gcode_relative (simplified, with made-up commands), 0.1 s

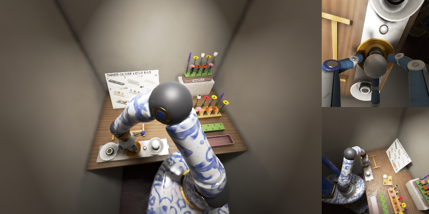R 204 383 94, 1 0 -100, -100 -3 -1, 59, tips 0 -38 146, 32 19 147, -32 19 146. Base. Camera 14 164 777, 61 11 -79, 17 -98 0

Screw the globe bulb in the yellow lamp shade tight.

G91 G1 X-0.2 Y-0.5 Z-0.7 A-0.1 B0.0 C4.7 S52.6
M100 (thumb) 0.0 2.0 0.0
M100 (index) -2.0 -1.0 0.0
M100 (middle) 2.0 -1.0 0.0
